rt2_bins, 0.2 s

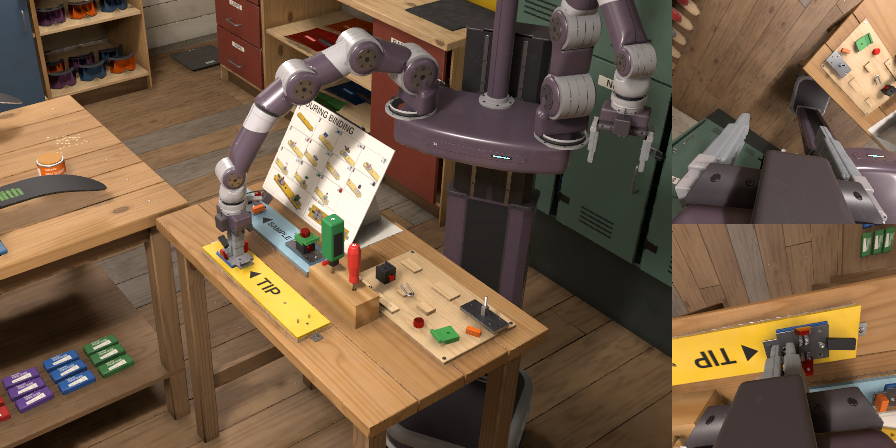R 394 -526 53, 0 0 -100, -51 -86 0, 8. L 249 333 429, 0 0 -100, 0 -100 0, 94. Base. Camera 2002 431 1346, -77 -33 -55, -39 92 0

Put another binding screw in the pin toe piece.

0 128 129 129 128 128 128 255 128 128 128 128 128 128 0 128 128 128
